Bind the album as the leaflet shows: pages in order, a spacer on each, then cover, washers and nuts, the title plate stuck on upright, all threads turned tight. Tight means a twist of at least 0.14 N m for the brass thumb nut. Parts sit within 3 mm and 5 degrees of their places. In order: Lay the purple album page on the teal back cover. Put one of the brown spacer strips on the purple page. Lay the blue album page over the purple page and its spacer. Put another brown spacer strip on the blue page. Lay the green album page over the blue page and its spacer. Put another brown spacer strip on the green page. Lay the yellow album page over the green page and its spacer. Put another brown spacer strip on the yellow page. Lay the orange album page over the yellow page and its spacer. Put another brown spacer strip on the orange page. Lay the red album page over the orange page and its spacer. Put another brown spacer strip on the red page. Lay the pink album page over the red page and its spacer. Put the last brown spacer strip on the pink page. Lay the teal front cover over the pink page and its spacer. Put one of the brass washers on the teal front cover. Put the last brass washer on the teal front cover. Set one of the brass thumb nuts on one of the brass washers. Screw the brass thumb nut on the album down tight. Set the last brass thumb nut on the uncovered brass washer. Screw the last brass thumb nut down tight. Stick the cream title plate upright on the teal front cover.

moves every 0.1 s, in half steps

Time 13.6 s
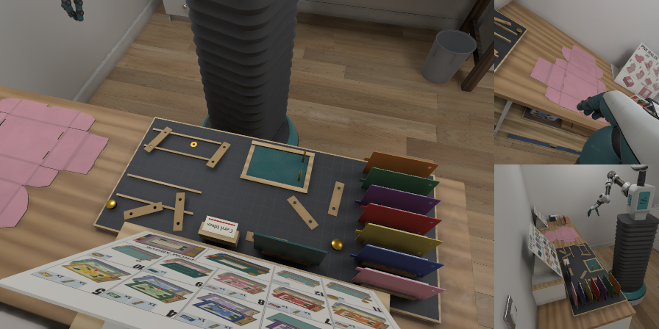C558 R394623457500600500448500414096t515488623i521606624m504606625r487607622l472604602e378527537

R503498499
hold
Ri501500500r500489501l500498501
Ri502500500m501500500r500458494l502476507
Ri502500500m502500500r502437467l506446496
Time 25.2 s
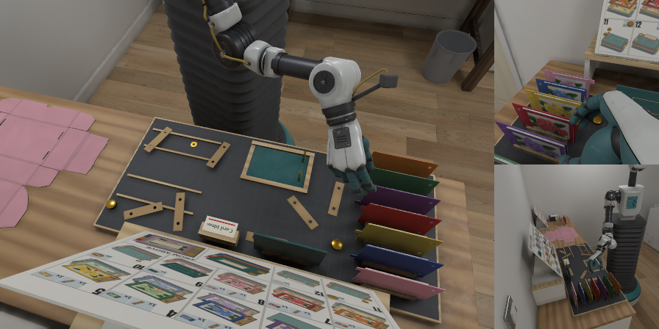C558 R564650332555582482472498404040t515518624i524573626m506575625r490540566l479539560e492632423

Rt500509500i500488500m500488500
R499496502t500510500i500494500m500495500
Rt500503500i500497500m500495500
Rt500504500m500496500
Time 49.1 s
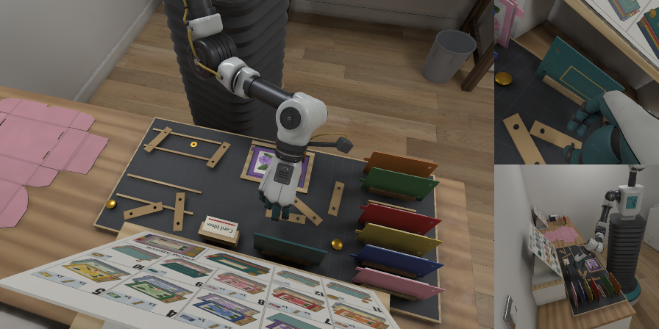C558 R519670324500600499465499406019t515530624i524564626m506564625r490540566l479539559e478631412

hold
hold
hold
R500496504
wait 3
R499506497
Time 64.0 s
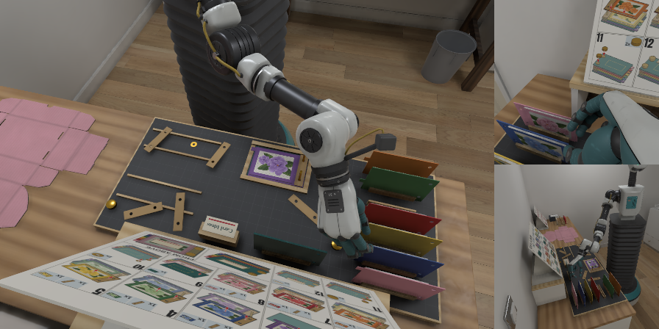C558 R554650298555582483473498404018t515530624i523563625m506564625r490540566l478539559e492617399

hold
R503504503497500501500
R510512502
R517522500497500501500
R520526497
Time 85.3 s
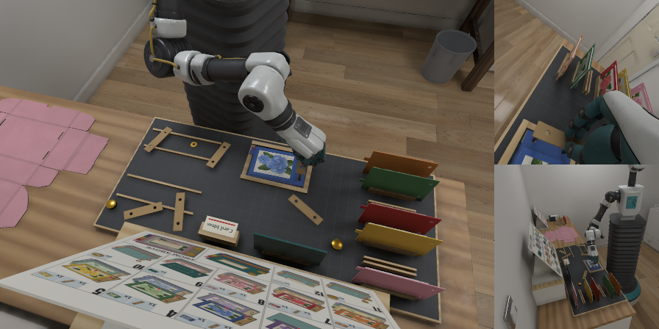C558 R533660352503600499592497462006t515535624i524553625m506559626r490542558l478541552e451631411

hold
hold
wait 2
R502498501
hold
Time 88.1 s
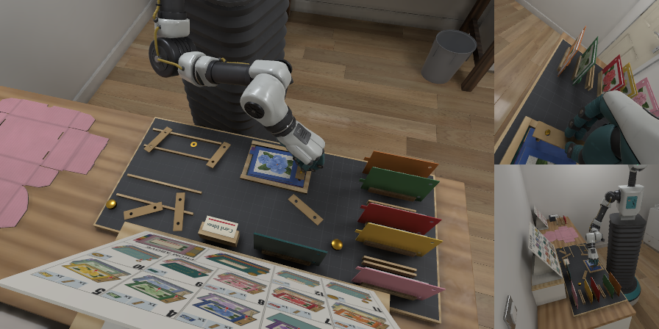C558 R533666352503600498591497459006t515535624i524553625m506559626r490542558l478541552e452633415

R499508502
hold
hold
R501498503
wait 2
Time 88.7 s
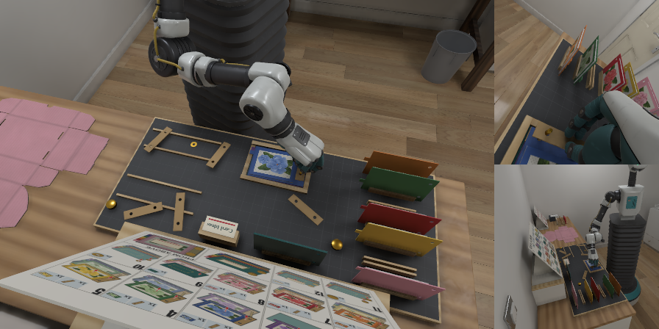C558 R533667352503600498591496459006t515535624i524553625m506559626r490542558l478541552e452633416

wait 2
R501500503
R501504503
R501510503
R501516503
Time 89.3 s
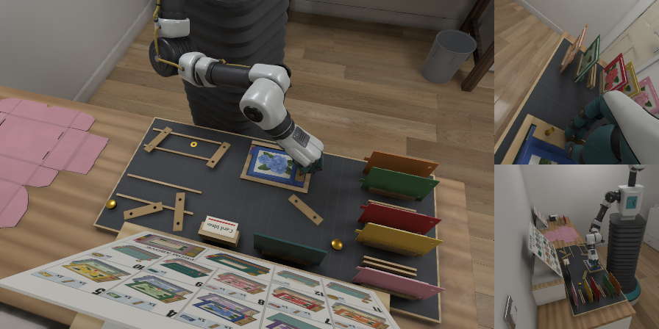C558 R533669352503600498591496459006t515535624i524553625m506559626r490542558l478541552e452634416

R501522503
R499520502501500503500
R499516502
hold
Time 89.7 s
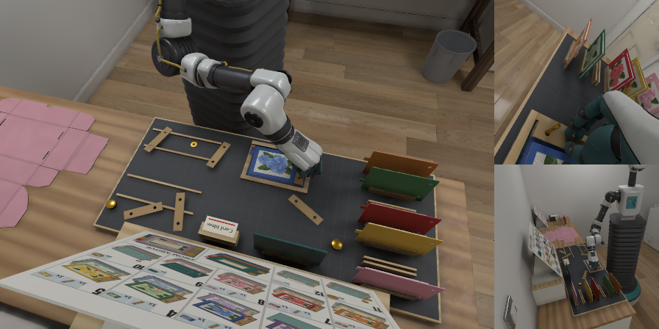C558 R533673352502600498591497459006t515535624i524553625m506559626r490542558l478541552e454634417

hold
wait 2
Rt501504499i499501500m500499499r500500501l501500502
Rt501498500i501507500m500503499r501498503l501498503
Rt500494501i501513501m500505500r500498507l500499504
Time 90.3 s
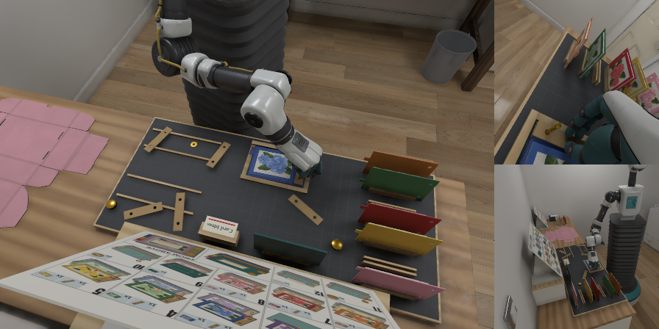C558 R533673352502600498591497459007t515536624i524555625m506560625r490541559l479540554e454634417

Rt500493500i500510500m500505500
Rt500495500r500500504l500500502
Rl500500502
Rr500500501
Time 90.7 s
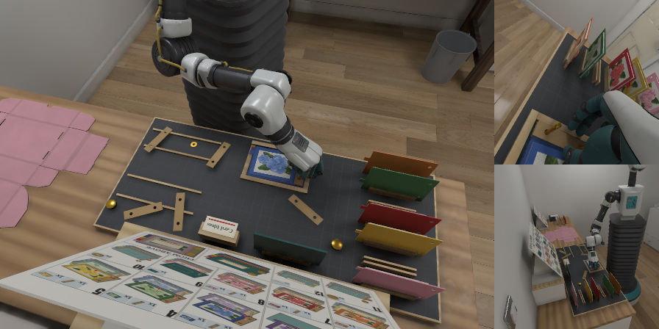C558 R533673352502600498591497459021t515529624i524565625m506565625r490540565l478540558e454634417

Rl500500502
R502490501
R502480501
R501464503
R499452502l501499501
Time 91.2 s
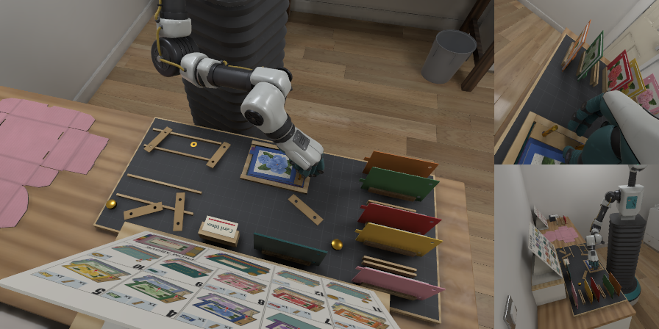C558 R533670352502600498591497459021t515529624i524565625m506565625r490540566l478540559e453634416

R501446503
R501452503
R501470503
hold
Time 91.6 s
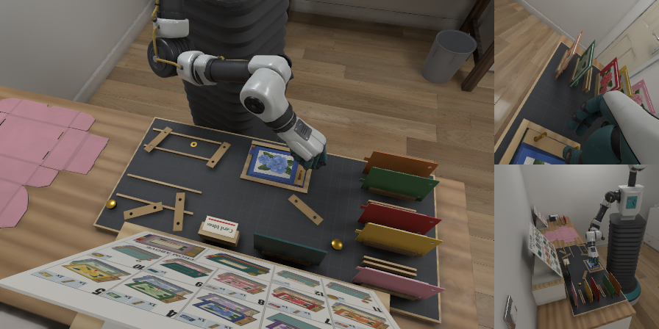C558 R533662352502600498591497459021t515529624i524565625m506565625r490540566l479539560e452632413

R501496503
hold
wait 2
R506490500501508496500
R511484500504516495500t500507499i500497499m500497499r500501499l500500499
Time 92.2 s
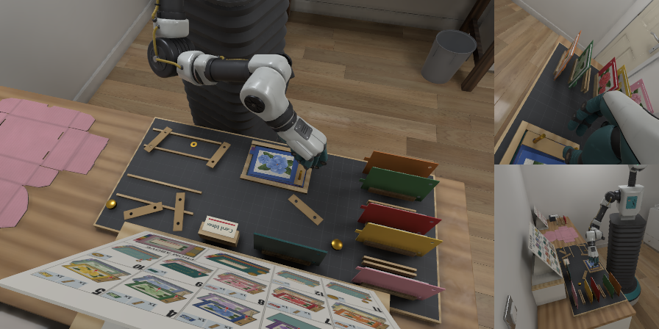C558 R534662352503600498591497458021t515529624i524565625m506565625r490540566l479539560e452632413

R518478498507526492500t500501500i500499500m500499500r500501500
R523474500508532490500t501509498i499495499m500495499r500500499
R527472497509536486500t500498500i500502500m500501500r500500501
R529472498509538486500t500498501i500501501l500500501
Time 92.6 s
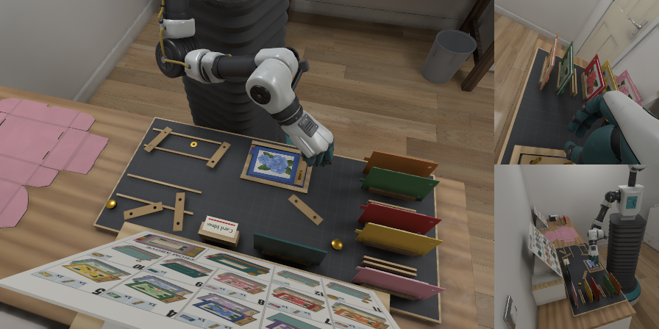C558 R538657351511599503578493438014t515533623i523563625m506562625r490540566l479539559e456634415

R530474494507538486500i501502501m500502501
R529476496507538486500
R530480494506536485500t500499500
R530484494506536485500
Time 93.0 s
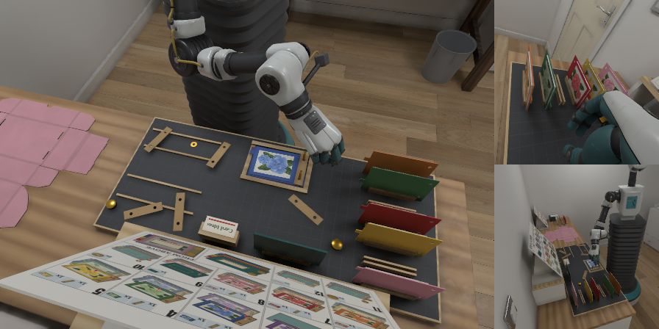C558 R544653350522598504559490420018t515530624i524563626m506563625r490540566l478539560e464636419

R533488493506538483500
R533488493506538483500
R531490492506536483500
R531490492506536483500
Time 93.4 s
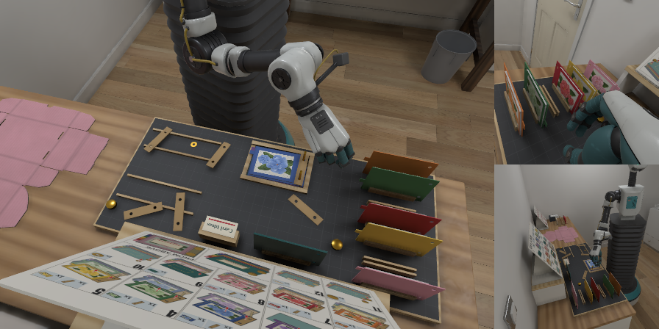C558 R550651348532595502539489409018t515530624i524563626m506563625r490540566l478539560e472637423

R533488493506536483500
R532488495504538482500
R532488495504538484500
R532490495506536485500
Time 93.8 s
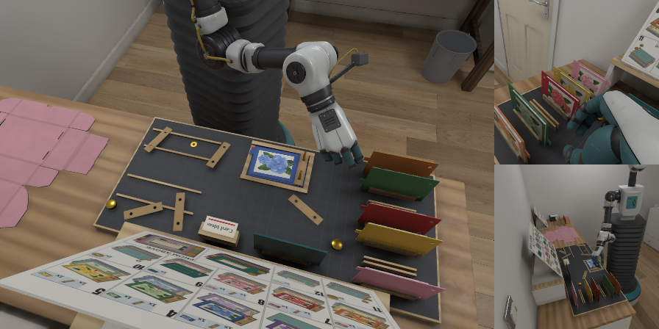C558 R557649346544590495511490401018t515530624i524563626m506563625r490540566l478539560e481637428

R533492493506536483500
R530496494506536483500
R529500496506536483500
R529502496506534485500
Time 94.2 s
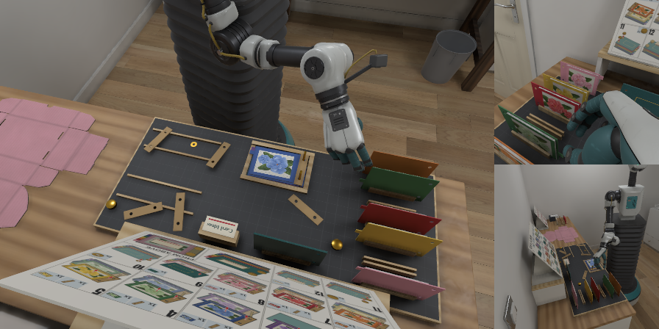C558 R563649344551585489489494401018t515530624i524563626m506563625r490540566l478539560e490635431

R527504497505530487500
R522502500502524488500
R511500500
R504498501
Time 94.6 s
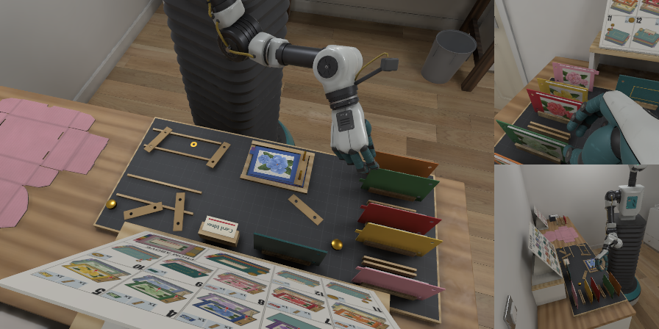C558 R568650343555582482473497404018t515530624i524563626m506563625r490540566l478539560e495634432

R499496502500500500500
hold
hold
R506504502
R510512502
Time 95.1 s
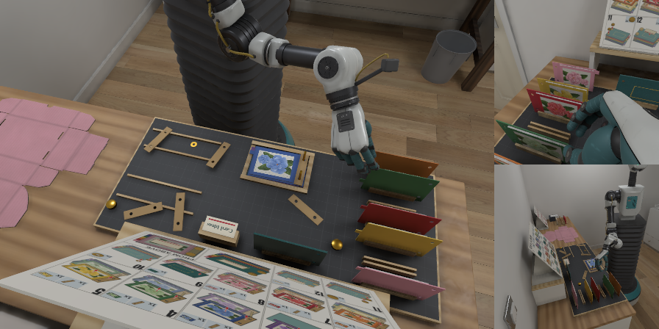C558 R568651343555582482473498404018t515530624i524563626m506563625r490540566l478539560e495634432

R517522500497502501500
R520526499
R522530498
R520530497
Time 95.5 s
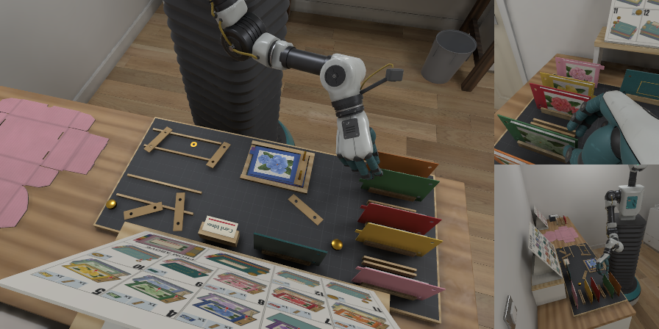C558 R572657342554582481472496404018t515530624i524563626m506563625r490540566l478539560e497633432

R518524496
R513518499
R508508501
hold
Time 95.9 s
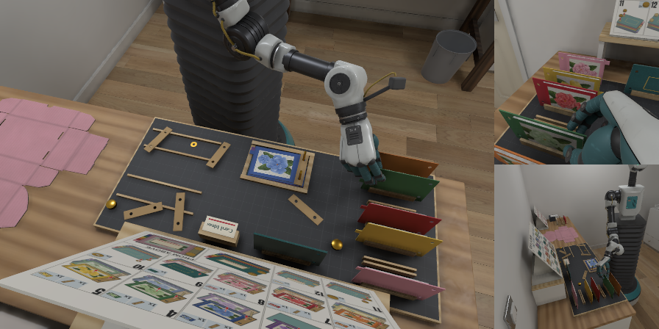C558 R574660341554582481472496404018t515530624i524563626m506563625r490540566l478539560e499632431

hold
hold
Rt500505500i500494500m500495500
hold
Rt500505500i500494500m500495500
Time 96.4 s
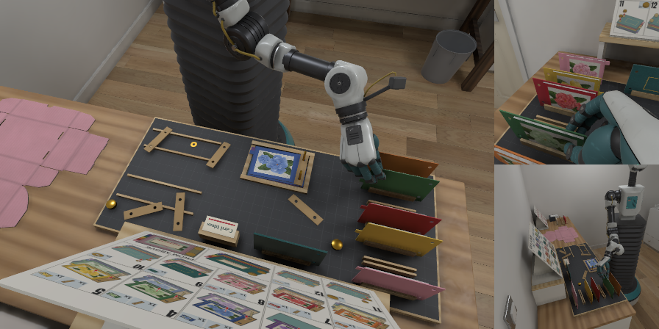C558 R574660341554582481472496404010t515534624i524558626m506559625r490540566l478539560e499632431

Rt500504500i500494500m500495500
Rt500504500i500494500m500495500
Rt500504500i499494500m500494500
Rt500505500i499499499m500499499
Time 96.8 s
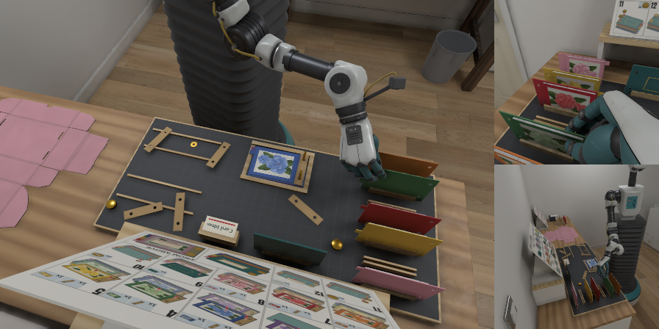C558 R574660341554582481472496404002t515537625i524554627m506555626r490540566l478539560e499632431

Rt500504498i499496498m500498498r500500499l501500499
Rt501508497i499494497m500496497r500500497l501501498
Rt501512495i499493497m500494497l501500497
Ri498494497r500500497l501500497
Ri498495497m499496498r500500497
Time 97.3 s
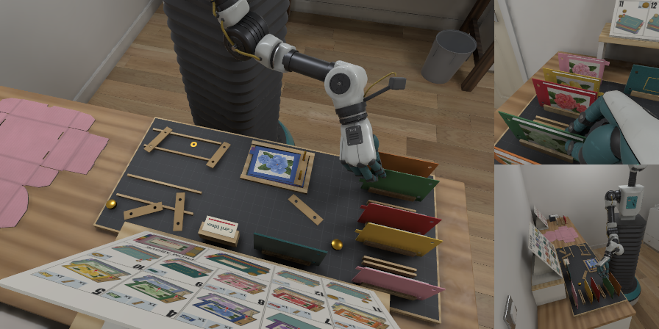C558 R574660341554582481472496404000t515537624i524552626m507553625r490540563l479539557e499632431

Ri498495497r500500497l500500497
Ri499495497r500500497
R500498504
R500496504t501511496i499495497r500501497l500501498
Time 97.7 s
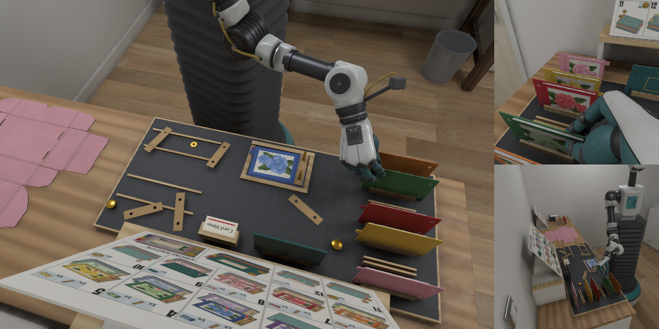C558 R574660341554582481472496404000t515538624i524552626m506554625r490540560l479539554e499632431

R500490504499498497500
R500480504498498493500t501510497m500497499r500501498l500501498
R499464504497500490500r500501498
R498448506495500490500i499495498l500501499
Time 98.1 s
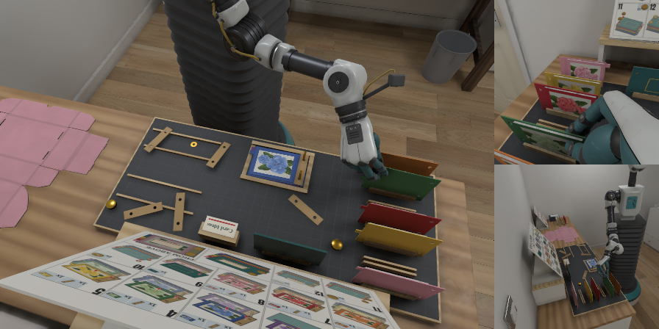C558 R575657341558579480472497404001t515537624i523552626m506553625r490541557l478540552e498632431

R495448507496500492500i499496498m500498499r499501499l500501499
R499458504
R500472500i500499499r500501499
hold
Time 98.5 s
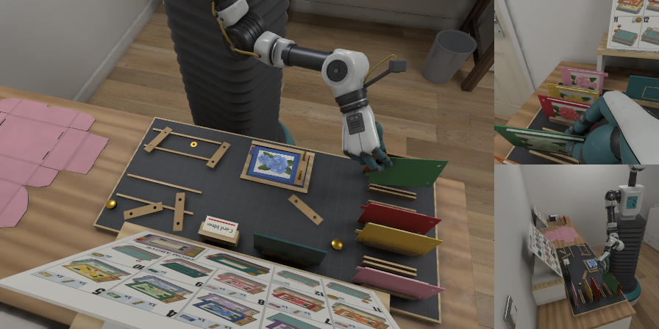C558 R574650341560578479472496404001t514537624i523551626m506554625r490542556l478541551e498632432

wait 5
R500496504
hold
Rt503510497i500499499
hold
hold
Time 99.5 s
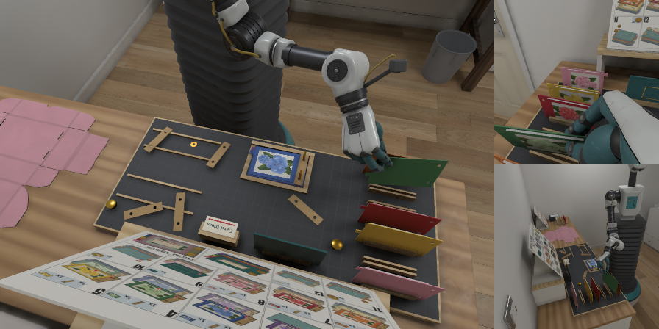C558 R574650341560578479472496404001t514537624i524551626m506554625r490543556l478541551e498632432

R483492504507502498500
R467488509516504497500
R445484511527506495500
R434482516534508496500
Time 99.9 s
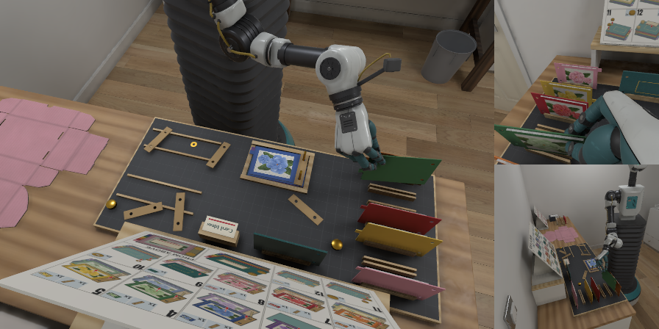C558 R569649343561578485470506405001t514537624i524551626m506554625r490543556l478541551e495633431

R427480519539506493500
R423482523541504492500t504511497
R419482521540502491500
R418486519540502491500
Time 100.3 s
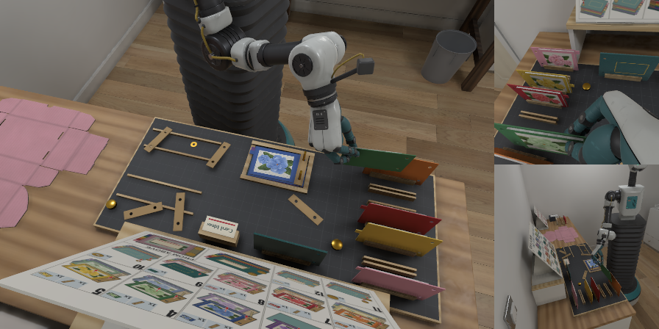C558 R554646347565576503467532411001t515537625i524551626m506554625r490543556l478541551e483635423

R419488512540502491500
R418490508541502492500
R421496507541502492500
R425500506543502493500
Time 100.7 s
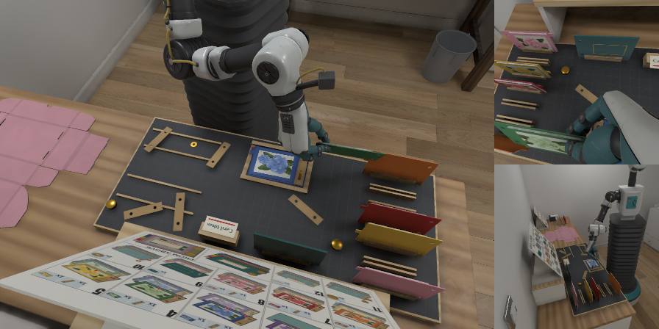C558 R541644349569570519468553421001t515537625i524551626m506554625r490543556l478541551e459631410

R434506505543502493500
R443510504543500495500
R450516503541498492500
R457518501541496492500
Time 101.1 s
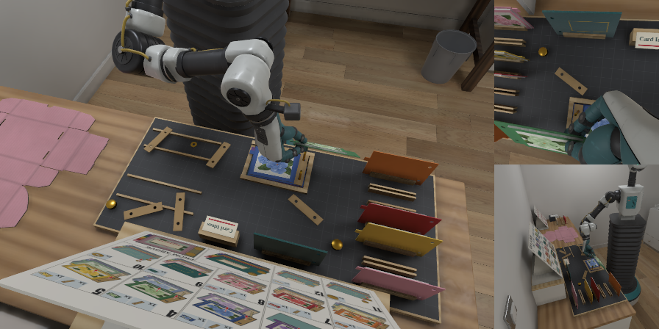C558 R528647351572557539472576441001t515537625i524551626m506554625r490543556l478541551e437617398

R458522499540496489500
R458524497540496489500
R454526498540496489500
R453526500541498488500
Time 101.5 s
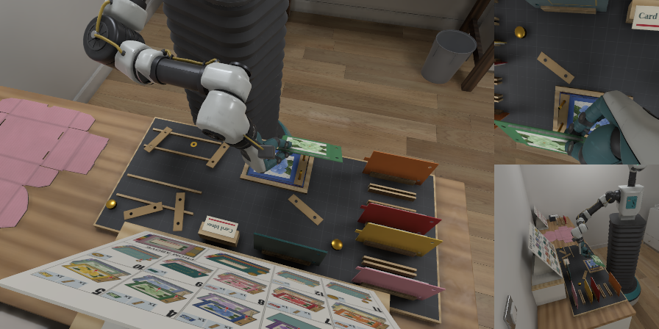C558 R521651351574542552478589461001t515537625i524551626m506554625r490543556l478541551e429607393

R451526501539498487500
R449526504539500487500
R448526508537500486500
R449526511535500485500
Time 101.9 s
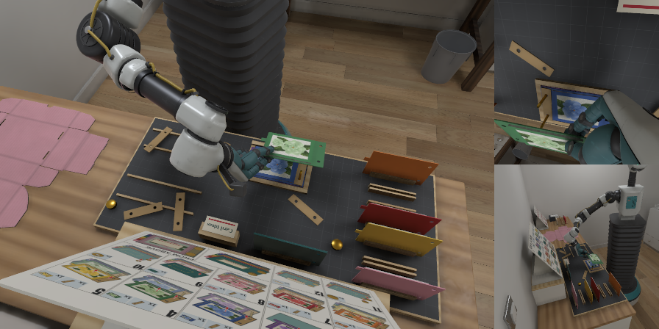C558 R510656352577516561488599489001t515537625i524551626m506554625r490543556l478541551e428604392

R457520512529500485500
R468514511522500487500
R482506508512500492500
hold
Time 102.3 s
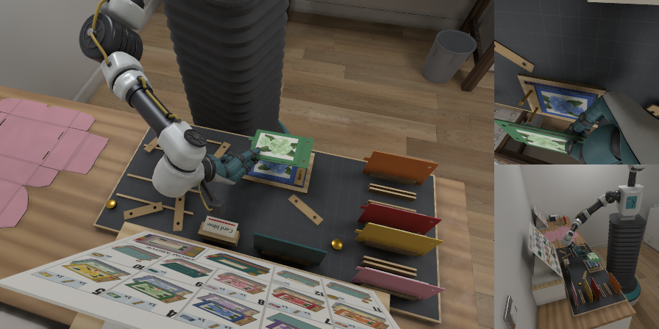C558 R503659354578500562497600504001t515537625i524551626m506554625r490543556l478541551e429606392

hold
hold
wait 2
R502500501
hold
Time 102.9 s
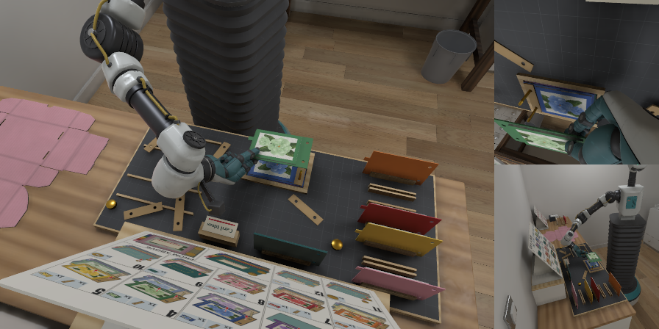C558 R503659354578500563497600504001t515537625i524551626m506554625r490543556l478541551e429606392

hold
hold
R501502503503500503500
R501506503508500507500
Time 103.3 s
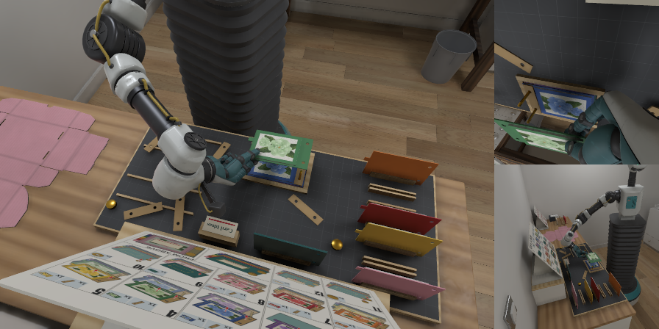C558 R503660354578500563496600506001t515537625i524551626m506554625r490543556l478541551e430606392

R501512503511500511500
R502514501512500513500
R501516503510500512500
R501512503509500510500
